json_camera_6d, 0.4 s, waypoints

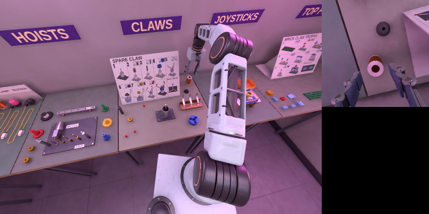R 220 -252 856, 1 56 83, -98 17 -11, 58. Camera 1520, 0 -56 -83
{"arm": {"position": [0.220, -0.252, 0.856], "rotation": [0.207, 0.809, -0.550, -0.978, 0.174, -0.112], "gripper": 0.058}}

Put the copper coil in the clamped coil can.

{"arm": {"position": [0.219, -0.237, 0.876], "rotation": [0.207, 0.806, -0.554, -0.978, 0.169, -0.119], "gripper": 0.058}}
